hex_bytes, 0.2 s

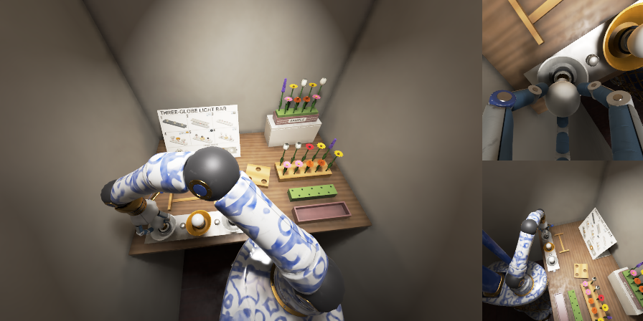R -332 655 207, 0 100 1, 57 1 -82, 47, tips 0 -31 146, 27 16 147, -28 16 146. Base. Camera 778, 0 79 61, 100 0 0

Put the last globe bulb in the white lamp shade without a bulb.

804808835800800800C4F800800800800800800800800800800800800
